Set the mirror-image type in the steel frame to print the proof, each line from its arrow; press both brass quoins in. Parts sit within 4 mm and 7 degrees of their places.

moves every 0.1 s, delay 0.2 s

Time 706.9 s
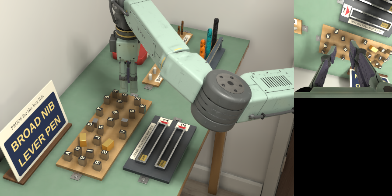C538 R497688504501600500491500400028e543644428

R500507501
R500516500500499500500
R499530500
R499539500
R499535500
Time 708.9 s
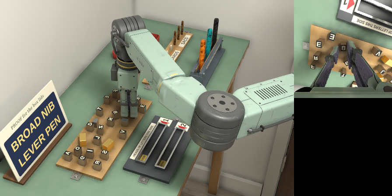C538 R496711504500600500491500400015e542654426

R500499500
R500493500
R500485500500500500497
R500482500
R500483499500499500500
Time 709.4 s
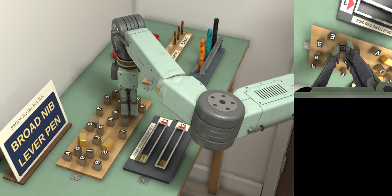C538 R497708504500600500491500400012e542653426

R502487498500492500500
R504492497500483500500
R509496495500468500500
R512498493500456500500
R514500491500450499500
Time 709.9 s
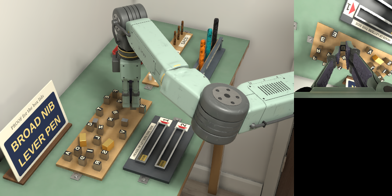C538 R498702503500600500515500401012e544649425

R514500491500449499500
R515500492500448500500
R514500492500448500500
R514500491500448500500
R514500491500449500500
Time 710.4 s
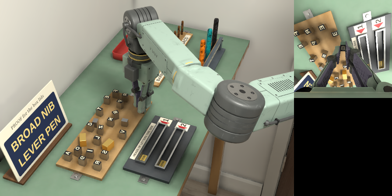C538 R505702499500600500582500443012e549644421

R514499492500450500500
R514499492500449499500e512496489
R514500491500449499500e511501489
R515501491500448500500e512498490
R514500492500449500500e511502489
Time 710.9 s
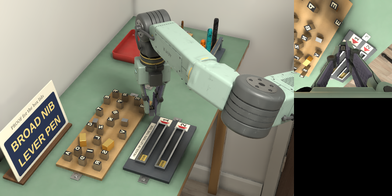C538 R512702495500600500596500529012e556637416

R513499492500451500500e511500490
R510503493500460500500
R507506496500474500500
R504511499500486499500
R502513501
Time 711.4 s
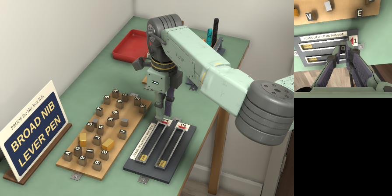C538 R519703491500600500543500590012e562636411

R501509501
hold
R500500500
hold
hold
R500502501500501501500
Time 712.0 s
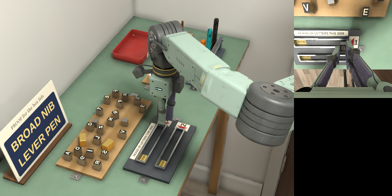C538 R519707491501600500538500592012e562637411

R500504501500502501500
R500506501
R500506501
R500506501
R500505501
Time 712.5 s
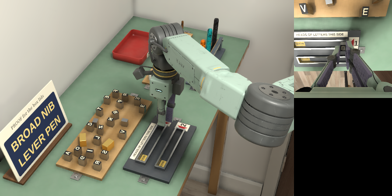C538 R519709491500600500540500592012e561638411

R501504501
R501502502
R501500502
hold
hold
